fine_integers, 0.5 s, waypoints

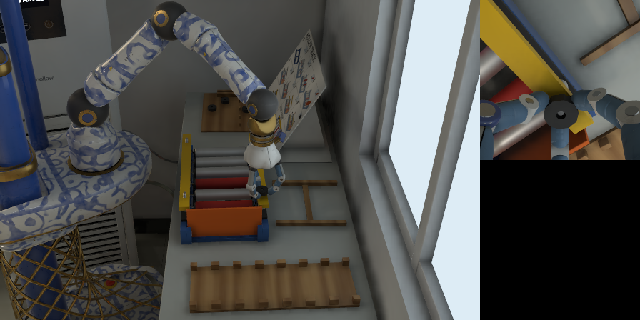R 375 -390 116, 1 -1 -100, -8 -100 1, 25, tips 0 -20 146, 18 10 147, -18 10 147. Base. Camera -302 -1437 1071, 41 71 -57, 87 -50 0
37468,-39017,11623,31270,-1311,233,2538,0,-2027,14625,1825,1024,14650,-1812,1035,14661,0,0,0

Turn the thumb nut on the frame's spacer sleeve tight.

37416,-39072,11488,25905,-17798,306,1044,0,-1140,14248,754,519,14155,-804,307,14178,-10,-10,0
